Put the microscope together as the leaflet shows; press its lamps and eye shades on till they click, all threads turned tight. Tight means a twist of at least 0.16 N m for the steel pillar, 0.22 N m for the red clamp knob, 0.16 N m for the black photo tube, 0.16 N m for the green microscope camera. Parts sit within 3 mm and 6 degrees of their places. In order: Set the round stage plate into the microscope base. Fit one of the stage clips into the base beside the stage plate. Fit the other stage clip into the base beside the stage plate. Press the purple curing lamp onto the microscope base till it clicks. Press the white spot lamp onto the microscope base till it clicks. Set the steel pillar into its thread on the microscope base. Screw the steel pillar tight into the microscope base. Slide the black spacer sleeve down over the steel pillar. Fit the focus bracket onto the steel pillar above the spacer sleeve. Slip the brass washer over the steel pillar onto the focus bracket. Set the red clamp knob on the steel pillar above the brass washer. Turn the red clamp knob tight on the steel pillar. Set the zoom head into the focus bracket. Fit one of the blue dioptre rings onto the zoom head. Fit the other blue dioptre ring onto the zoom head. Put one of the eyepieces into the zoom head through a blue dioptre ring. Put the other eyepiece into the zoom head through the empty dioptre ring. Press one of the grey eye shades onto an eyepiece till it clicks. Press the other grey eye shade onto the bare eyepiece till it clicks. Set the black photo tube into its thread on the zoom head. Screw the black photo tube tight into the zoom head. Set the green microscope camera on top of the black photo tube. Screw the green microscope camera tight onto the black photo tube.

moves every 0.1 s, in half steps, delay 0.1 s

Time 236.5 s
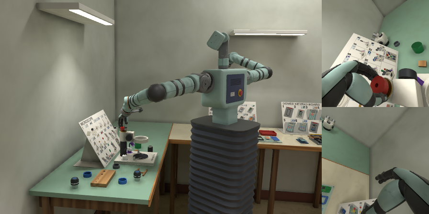C510 R623541810500600501422500562081t513490603i518589604m503590605e699525760 L445611658500600500555500417030t513482604i520439605m507439605e497544582

L504498498502550499500
L504498500500550500500
L504498500500552500500
L504498500500552500500
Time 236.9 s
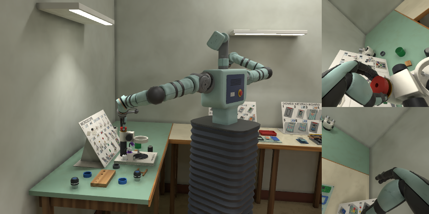C510 R623541810500600501422500562081t513490603i518589604m503590605e699525760 L445611659500600500520500402030t512482604i520439605m507439605e496550585

L506498500500550500500
L506498498499550498500
L506498498499550498500
L506498498500552500500
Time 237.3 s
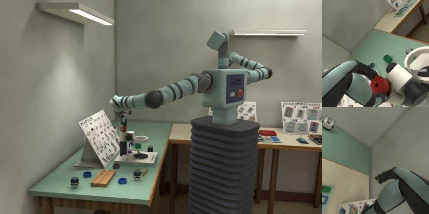C510 R622541810500600501422500562081t513490603i518589604m503590605e699525760 L445611659500600500482500402030t512482604i520439605m507439605e492555592

L506498498500552500500
L506498498500550500500
L506498498498550501500
L506498498498552501500
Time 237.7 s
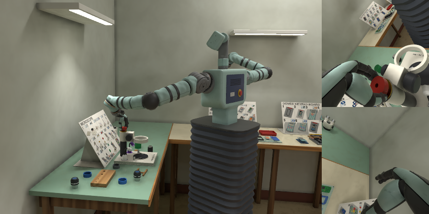C510 R623541810500600501422500562081t513490603i518589604m503590605e699525760 L445611659500600501447501415030t513482604i520439605m507439605e488557601

L507498497500552500500
L507498495500550500500
L505498496498548501500t503470490i499515496m498516494
L505496496497538499500t501489498i500505499m499505498
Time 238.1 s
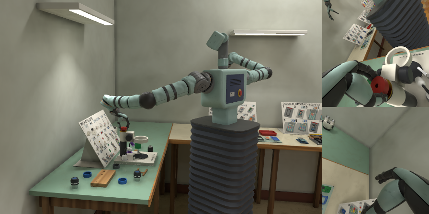C510 R623541810500600500422500562081t513490603i518589604m503590605e699525760 L445611659500600501419500441030t514483604i520439605m507440605e484558610

L505498496497526499500t499500500i500499500m501499500
L504498494498520501500t498501500m501498500
L504498494500518500500t498501499i500498500m501497500
L504498498500516500500t499501499i500498500m500497500
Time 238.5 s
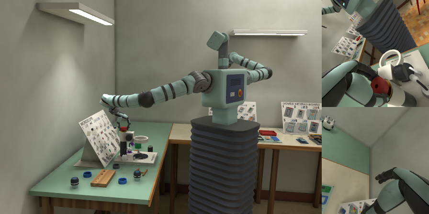C510 R623541810500600501422499562081t513490603i518589604m503590605e699525760 L445611659500600500409500458035t514485605i520438605m507438606e483557614

L500498500500514500500t500505499i500494500m500495500
Lt499508500i500492500m500493500
L502496499500498500500t499506500i500494500m499495500
L504496498500494500500t500502501i500499500
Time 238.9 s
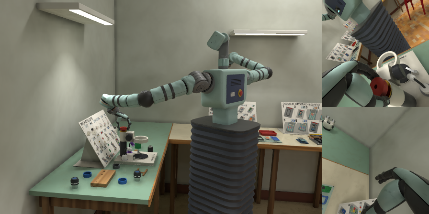C510 R623541810500600500422500562081t513490603i518589604m503590605e699525760 L445611659500600500406500465047t513491604i520431605m507432605e483557615

L503496497500486500500t500499500
L501498497500450500500
L499498498498414501500
L499498498500396500500t500499500
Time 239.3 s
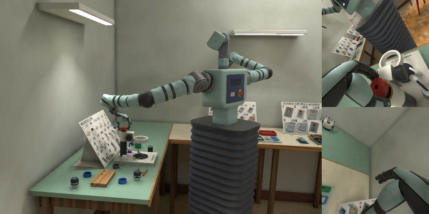C510 R623541810500600500422500562081t513490603i518589604m503590605e699525760 L445611659500600499420500440048t513491604i520431605m506431605e486558607

L500498496503392501500
L500496496501392502500
L499496498501394502500
L499496498503394501500
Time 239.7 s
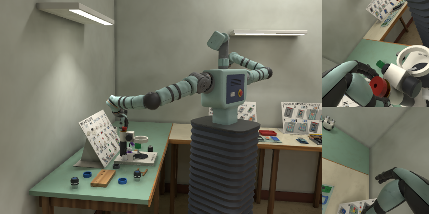C510 R623540810500600501422499562081t513490603i518589604m503590605e699525760 L445611658500600498488498401047t513491604i520431605m506431605e494553588

L500498500503394501500t500497500i500503500m500503500
L503498501503402501500t500495500i500505500m500505500
L505496502503410501500t500495500m500505500e511490485
L503496501503434501500t500495500i500505500m500505500
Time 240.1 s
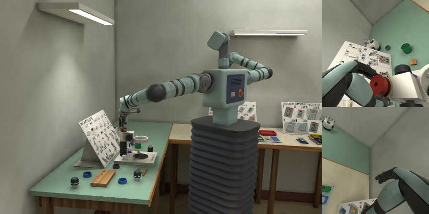C510 R623541810500600501422499562081t513490603i518589604m503590605e699525760 L445611658501600499561498420041t513488604i520434605m506434606e497544582

L499496498502470504500t500496500i501500500m500501500
Lt500496500i500499500
Lt500496500
Lt500499500
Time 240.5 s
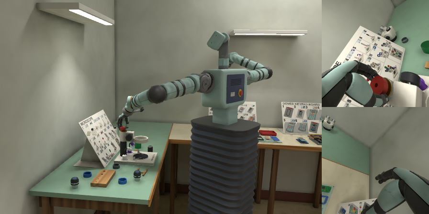C510 R623541810500600501422499562081t513490603i518589604m503590605e699525760 L445611658500600500576500435035t513483604i520435605m506435606e498546582

L500498500500514500500t501487498i499508499m499508498
L500498500500534500500t501479494i499513498m499513496
L500498500500546500500t501481495i499511498m500510497
L500496500502550499500t500478493i499512497m500511496
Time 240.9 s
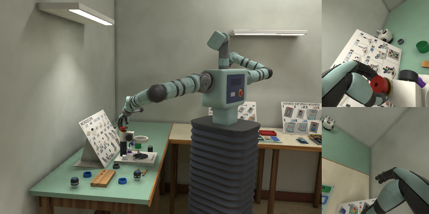C510 R623541810500600501422499562081t513490603i518589604m503590605e699525760 L445611658500600499564500423031t515481604i519437605m504438605e497544582

L503496501502550499500t499475491i499514497m501512496e498514505
L503496501500550500500t498471489i499516496m500513495
L503496503500552500500t498468487i499518496m501515495
L505496502500552500500t498466485i499520495m500517494
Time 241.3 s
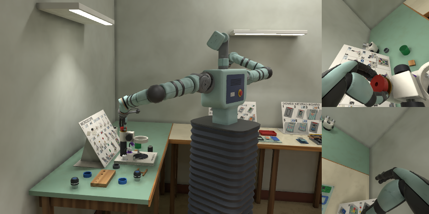C510 R623540810500600501422499562081t513490603i518589604m503590605e699525760 L445611658500600500532500405030t517480604i519437605m504439605e496548584

L505496502501542502500t498465484m501516494
L505496502501530502500i499520494
L507496501500522500500
L507496501500518500500
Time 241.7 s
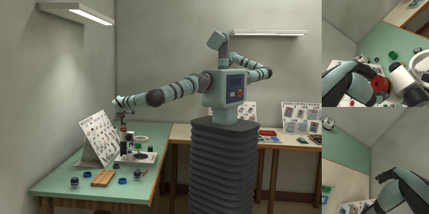C510 R622540810500600501422500562081t513490603i518589604m503590605e699525760 L444611658500600501505501400029t517480604i519437605m504439605e495552587

L507496501498518501500
L504496500500500500500t497465484
hold
hold
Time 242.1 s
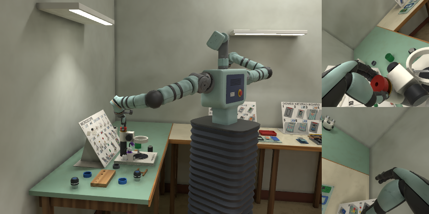C510 R622540810500600501422500562081t513490603i518589604m503590605e699525760 L444611658500600501501501400029t516480604i519437605m505439605e495553587

Lt497465484i499519495
hold
Lt498467485i499518495m500515494
L505494502498500501500t497483495i499509498m500507498
L508494503498498501500t500501500i499500500m500500501
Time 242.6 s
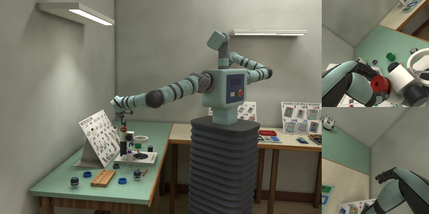C510 R623540810500600501422500562081t513490603i518589604m503590605e699525760 L444611658500600500502500400030t515481604i520437605m504439605e495553587

L508494503499496503500i500499500m500499500
L505494502501494502500t501500500i500498500m501498500
L505494502500494500500t500500499i500497500m501497499
L504494500500494500500t499500500i500499500m501499500
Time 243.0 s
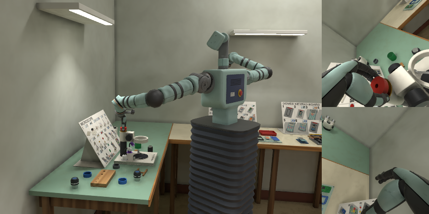C510 R623540810500600501422499562081t513490603i518589604m503590605e699525760 L445610659500600500506500400036t515485604i519435605m505437605e495552586

L502496499500492500500t498499500i501504500
L500498500500492500500t498499500m501499500
Li500505500
Lt499499500i500505500
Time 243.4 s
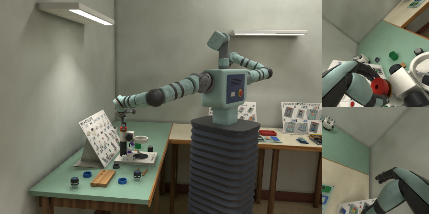C510 R623541810500600501422499562081t513490603i518589604m503590605e699525760 L445610659500600500511500401036t513486605i520440605m506435605e495551586

Lt500498500i500501500m500501500
Lt501482496i499507498m499508498
Lt503468490i498514496m499515496
Lt504461484i498519494m499517494
L502496499500502500500i498519494
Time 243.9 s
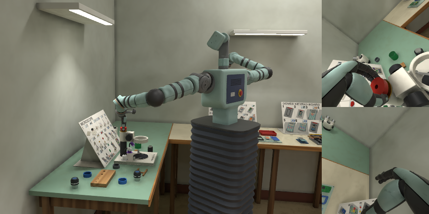C510 R623541810500600501422499562081t513490603i518589604m503590605e699525760 L445610659500600500511500401031t513483604i520440605m505439604e495551586

L500496500500516500500t504462484i497521494m500518494
L500498500500530500500
L500498500500534500500i497521493
L502498499498536501500
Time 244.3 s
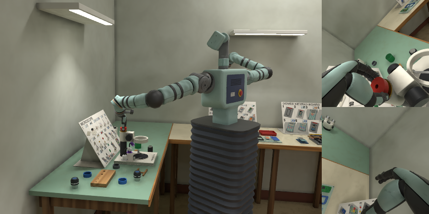C510 R623541810500600501422499562081t513490603i518589604m503590605e699525760 L445610659500600501493501400030t517483604i518439605m505440604e494554589

L502498499498536501500
L504498498499534498500t498472491i500516496m500511496
L504498498500526500500t496492498i501505499m500502499
L506498498498518501500t496501500i501500500m500498500
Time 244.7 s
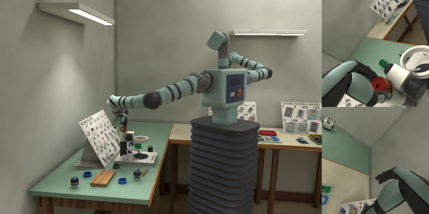C510 R622541810500600500422500562081t513490603i518589604m503590605e699525760 L445610659500600500470500405030t522483604i518439605m505442604e491556594

L505498496498514501500t496502500i500499500m500497500
L502498499500514500500t497503500i499498500m501498500
L500498500500514500500t498503500i499497500m501498500
L499496498500510500500t497507500i500494500m500494500
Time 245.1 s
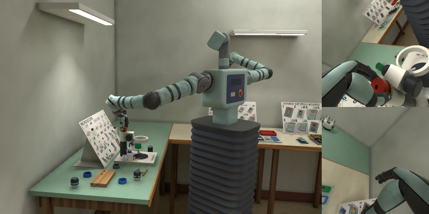C510 R623541810500600501422499562081t513490603i518589604m503590605e699525760 L445611659500600500459500409035t519486604i518437605m505438604e490557596

L500496500500502500500t496507500i501493500m500491501
L500496500500496500500t496505500i502496500m500494501
L502496499500494500500t496501500i502498500
L501496497500492500500t497494500i501503500m500504500
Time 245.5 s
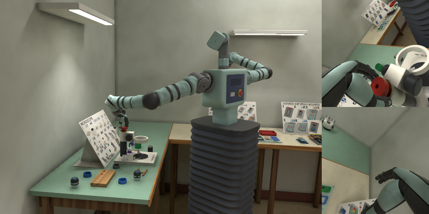C510 R623541810500600501422500562081t513490603i518589604m503590605e699525760 L445610659500600500460500408048t515492604i519431606m505431605e490557596

L501498497500490500500t498493500i501505500m500505500
L502498499500488500500m500505500
Lt500496500i500505500m500505500
Lt500501500i500506500m500505500
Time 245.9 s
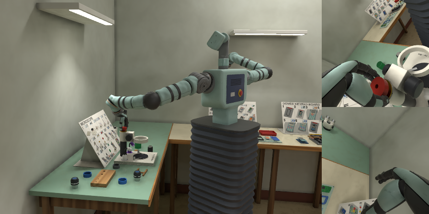C510 R623541810500600501422499562081t513490603i518589604m503590605e699525760 L445611659500600500467500406037t513486604i520436606m505436605e491556594

Li500506500m500505500
Li500503500m500505500
L502498499500504500500t500498500m500501499
L501498497500522500500t501482497i499508498m500507497
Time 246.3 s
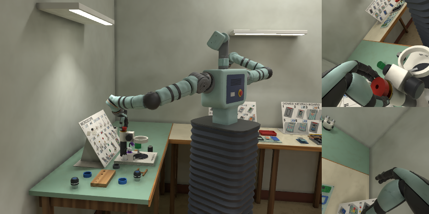C510 R623541810500600500422499562081t513490603i518589604m503590605e699525760 L445611659500600500466500406035t513488604i520440606m505440606e491556595

L501498497500538500500t503468491i498515495m499513494
L501498497500544500500t502471492i498514496m499512496
L502496499500542500500t502469490i498516495m500514495
L504496498500532500500t500466488i498519494m500515494
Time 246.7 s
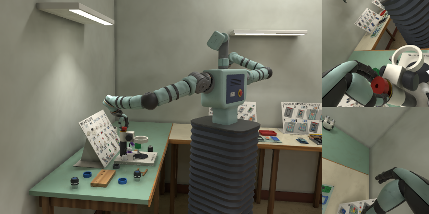C510 R622541810500600501422500562081t513490603i518589604m503590605e699525760 L445611659500600500439500421030t517484604i519440605m504442604e487558602

L506496498500520500500t498463485i498521493m501516493
L505496496498516501500
L505496496498516501500t496463485
L503496497502494499500t495464485m500515494
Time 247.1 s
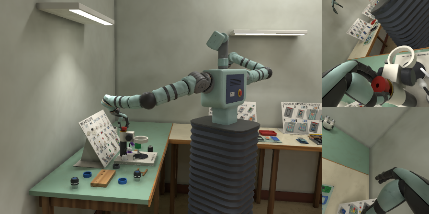C510 R623541810500600501422500562081t513490603i518589604m503590605e699525760 L445611659500600500429500429029t519484604i519440605m505443604e486558606

L503496497502488499500
hold
hold
Lt495464485
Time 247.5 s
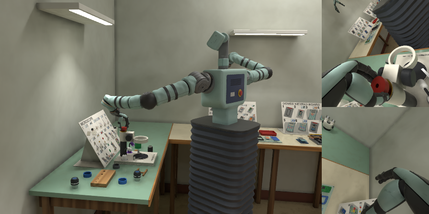C510 R623540810500600501422499562081t513490603i518589604m503590605e699525760 L445611659500600500433501426029t517483604i519440605m504442605e486558604

L504496498t496479494i500512497m501509497
L506496498500496500500t500498500i500501500m500501500
L506496498498494501500t500501500i500499500m500499500
L505496496498494501500t500501500i499498500m500498500
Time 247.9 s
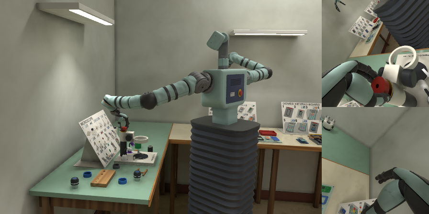C510 R623541810500600500422500562081t513490603i518589604m503590605e699525760 L445611659500600500435500424033t517486605i519439605m504442605e487558603

L503498497501494502500i500498500m500498500
L503498497501494502500t500501500i500497500m500498500
L504498498500490500500t496498500i501505500m502500500
L502496499502482499500t496499500i501505500m502500500
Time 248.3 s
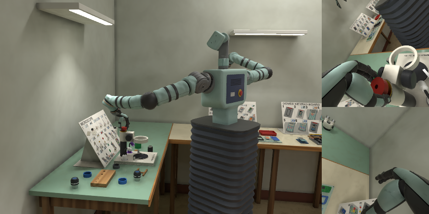C510 R623541810500600501422499562081t513490603i518589604m503590605e699525760 L445611659499600500440499420036t516487605i519438606m504439605e488558601

L500496500502482499500i501505500
L500496500500490500500t499493499i500503499m500503499
Lt502477495i499510497m499510496
L501498497t504464488i498517495m499516494
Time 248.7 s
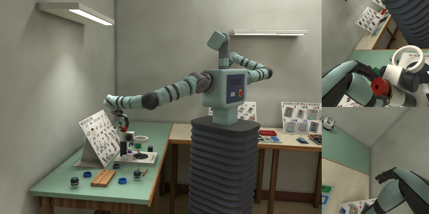C510 R623541810500600501422499562081t513490603i518589604m503590605e699525760 L445611659500600500447500415033t513486604i520441605m505440605e489557600

Lt505460484i497519493m499518493
L502496499i497521493m500519493
Lt505461484
hold
Lt505464486i496519493m499517493
Li496519494
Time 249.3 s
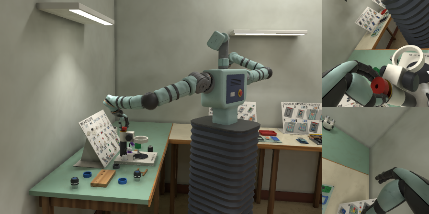C510 R623541810500600501422500562081t513490603i518589604m503590605e699525760 L445611659500600500447500415030t513484604i520441605m505441605e489557599

Lt505471491i497515496m499513496
L502496499t505467488i497517494m500515494
Lt506464486i497520494m500517494
L503496501500502500500t506460483i497522492m499519492
L503496501500514500500
L502496499500526500500i497521492
L503496501500534500500m501517492
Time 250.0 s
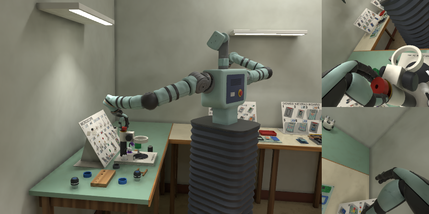C510 R623540810500600501422499562081t513490603i518589604m503590605e699525760 L445611659500600500440500420030t514484604i520441605m503442605e487558602

L503496501500536500500t504466487i498519494m502514494
L502496499500536500500t501469490i499517495m502511496
L504496498500536500500t498473492i499515496m501510497
L505496496500528500500t496489499i500506499m500503499
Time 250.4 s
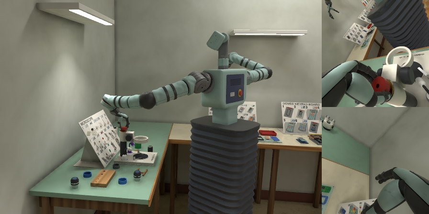C510 R622541810500600500422500562081t513490603i518589604m503590605e699525760 L445611660500600500421500438029t522484604i519441606m504443605e484558610

L505496496500518500500t496501500i500500499m499499500
L503496497500494500500t495502500i500499500m500497500
Lt495502500i500499500m500497500
Lt497502500i500498500m500497500
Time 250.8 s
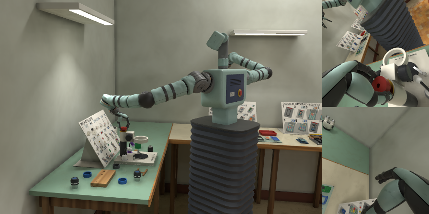C510 R623541810500600500422500562081t513490603i518589604m503590605e699525760 L445610660500600500418500442033t521487604i518439606m503442605e484558610

Lt498505500i500495500m500495500
Lt496507500i501491500m501489500
Lt496504500i501494500m502490500
Lt496501500m502495500
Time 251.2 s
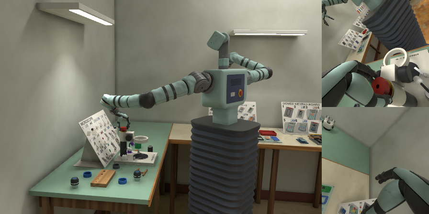C510 R623541810500600500422500562081t513490603i518589604m503590605e699525760 L445610660500600500418500442046t517492605i519432606m504433605e484558610

Lt497500500i501498500m501498500
hold
L501490497
L502476499
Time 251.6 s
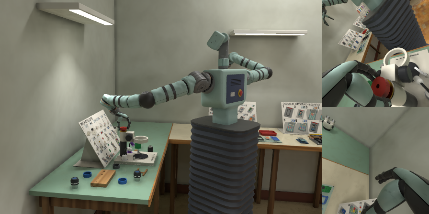C510 R623541810500600501422499562081t513490603i518589604m503590605e699525760 L445610660500600500418500442050t513492605i520430606m505430605e484557610

L504464500
L508462503
L521466509500498500500
L547472520500494500500
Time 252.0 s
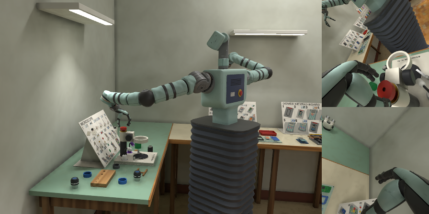C510 R623541810500600500422500562081t513490603i518589604m503590605e699525760 L446604660500600500419500442050t513493605i520430606m505430605e484554607

L572480518500492500500
L590486504502490499500
L592494482501488497500
L577502449501488497500
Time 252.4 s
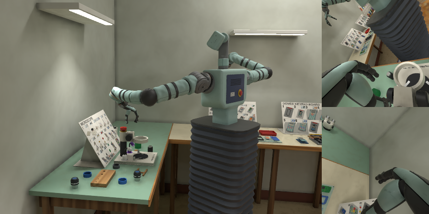C510 R623541810500600500422500562081t513490603i518589604m503590605e699525760 L462600663499600500423499437050t513492605i520430606m505430605e490551593

L556510430501488497500
L533514428501490497500
L516516438499494498500
L506520457
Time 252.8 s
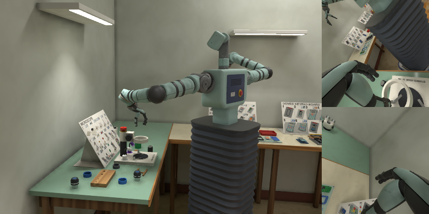C510 R623540810500600501422499562081t513490603i518589604m503590605e699525760 L473603649499600500428500431050t513492605i520430606m505430605e499544579

L502518478500498500500
L501508491
hold
hold
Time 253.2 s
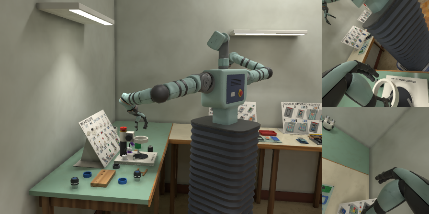C510 R623541810500600501422499562081t513490603i518589604m503590605e699525760 L473606644500600500429500430050t513492605i520430606m505430605e501545578

hold
B500500503
B501500511
B503500520
B504501529
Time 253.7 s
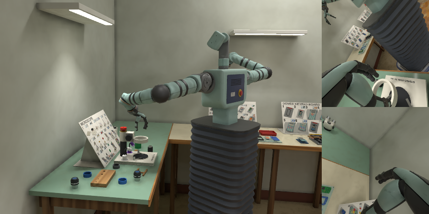C510 R620540810500600501420499560081t513490603i518589604m503590605e695525764 L474606641499600500431500428050t513492605i520430606m505430605e504545575

B504501538
B505501546
B506501553
B507501560
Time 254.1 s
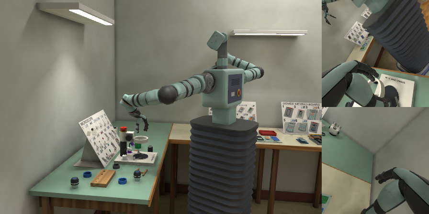C510 R600541813500600500413499550081t513490603i518589604m503590605e680525777 L476606627500600500440500420050t513492605i520430606m505430605e516545564

B507501566
B508501571
B509502575
B509502577
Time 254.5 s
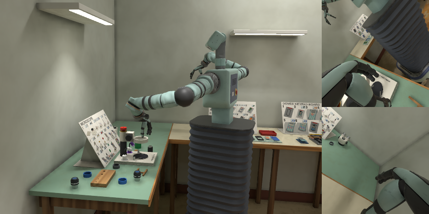C510 R567541812500600500405499531081t513490603i518589604m503590605e652525794 L485606604499600500458500409050t513492605i520430606m505430605e538545550

B509502578
B509502579
B509502579
B508502578
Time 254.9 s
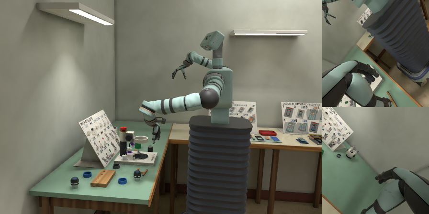C510 R530541802500600500400500507081t513490603i518589604m503590605e617525805 L501606581500600500481500402050t513492605i520430606m505430605e565545541

B508501575
B508501571
B508501566
B507501560
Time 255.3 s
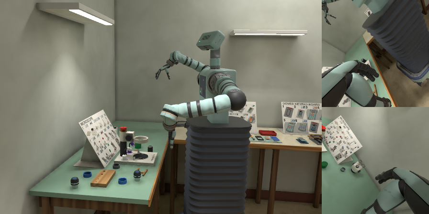C510 R499541785500600500401500484081t513490603i518589604m503590605e583525807 L521606563500600500504500400050t513492605i520430606m505430605e592545538

B506501553
B505501546
B504501539
B503501530
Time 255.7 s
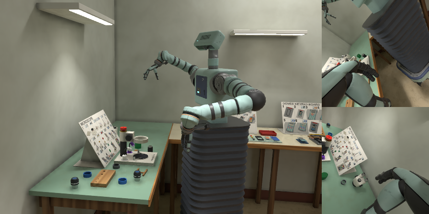C510 R480541769500600500405500468081t513490603i518589604m503590605e562525805 L537606553500600500520500402050t513492605i520430606m505430605e609545540

B503501521
B502500512
hold
hold
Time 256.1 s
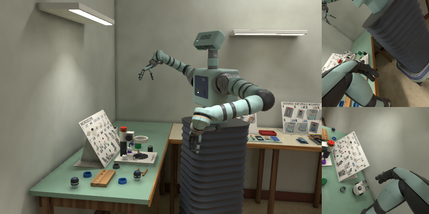C510 R474540762499600500407500463081t513490603i518589604m503590605e555525803 L543606550500600500525500403050t513492605i520430606m505430605e614545541

hold
hold
hold
hold
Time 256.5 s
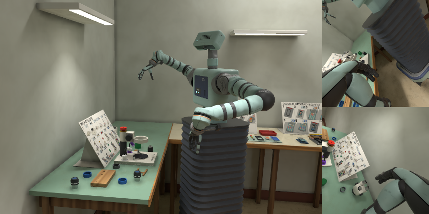C510 R474541763499600500407499463081t513490603i518589604m503590605e555525803 L543606550500600500525500403050t513492605i520430606m505430605e614545541

hold
Rm500497500
Ri498500500m500480498
Ri496500500m500457484
Ri496500500m501453463
